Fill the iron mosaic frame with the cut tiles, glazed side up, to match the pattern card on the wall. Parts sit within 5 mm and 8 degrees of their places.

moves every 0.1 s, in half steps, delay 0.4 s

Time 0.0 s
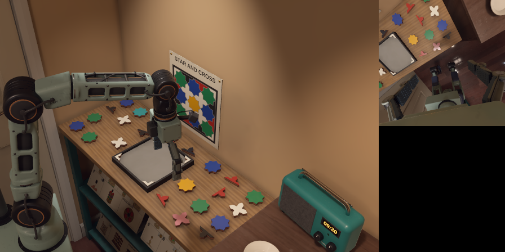C538 R483729495500600500542500409138e398653470

hold
B500501501
B501504502
B501508505
B502513507
B502517510
B503521512
B504524514
B504527515
B504530517
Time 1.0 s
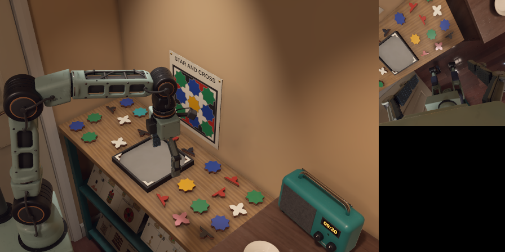C538 R481729501499600500543500410138e396653476

B504532519
B505534520
B505536521
B505537521
B505537521
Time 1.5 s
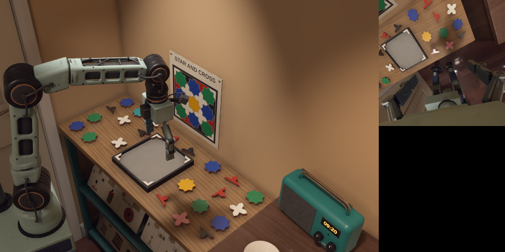C538 R475729519499600500548500412138e392653488

B505538522
B505538522
B505537521
B504535520
B504533520
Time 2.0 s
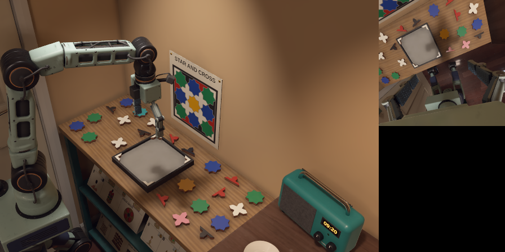C538 R464729545500600500555500416138e384653508

B504531519
B504529517
B504526514
B504522512
B503518511
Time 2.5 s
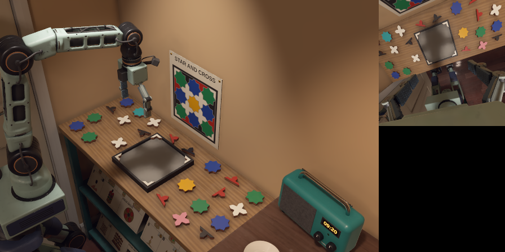C538 R450729573500600500562500422138e373653531

B502515509
B501511506
B501507504
hold
hold
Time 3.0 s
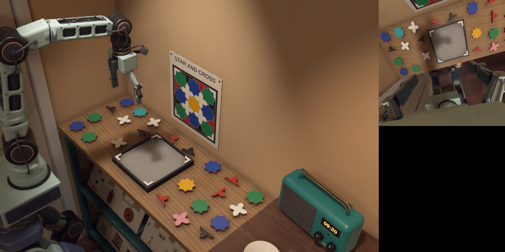C538 R441729588500600500566500424138e367653540

hold
hold
hold
R498504505
R496510514500500500487
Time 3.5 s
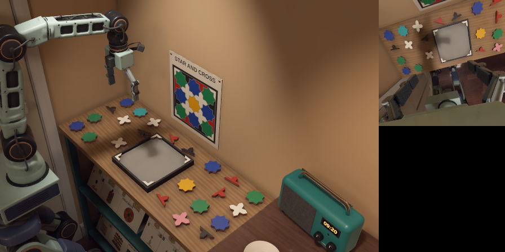C538 R439729592500600500567500425138e365653543

R490522528
R486532544500502500475
R478546564
R474558581500502500483
R470568594
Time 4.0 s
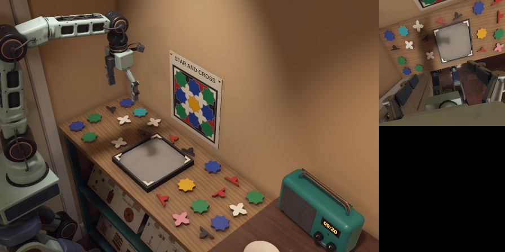C538 R438730594499600500566500425133e365653544

R467572598502502499479
R466574601502504499500
R466574603502504499480
R468574604
R466576603503502501480
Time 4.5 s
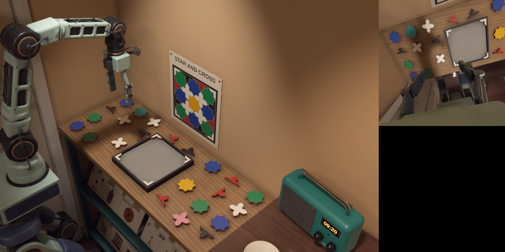C538 R431746615499600499565500424097e372655551

R466574603503504501500
R467572602504504498479
R469574601
R469578597503502501480
R474574585503502501500
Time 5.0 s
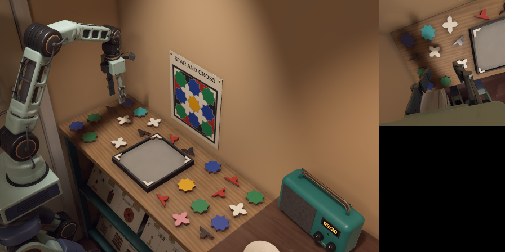C538 R421767643499600498563499422062e383663568

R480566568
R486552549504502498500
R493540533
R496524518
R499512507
